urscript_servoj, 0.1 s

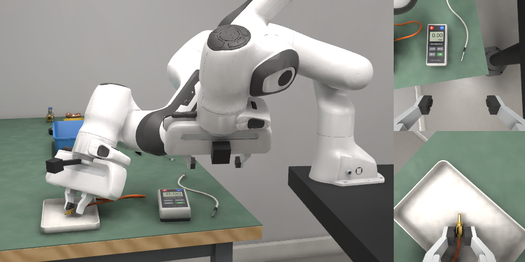R joints 11 70 31 62 -28 28 -192, 783 80 22, 31 37 -88, 77 -63 0, 13. L joints -31 -5 46 145 52 42 66, 494 193 146, 1 -49 -87, -100 -2 0, 80. Camera 622 1207 418, -9 -98 -20, -100 9 1
servoj([0.1896, 1.2160, 0.5406, 1.0868, -0.4968, 0.4907, -3.3499]) # right
rq_move(214) # right
servoj([-0.5401, -0.0910, 0.8022, 2.5337, 0.9009, 0.7357, 1.1448]) # left
rq_move(0) # left

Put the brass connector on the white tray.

rq_move(154) # right
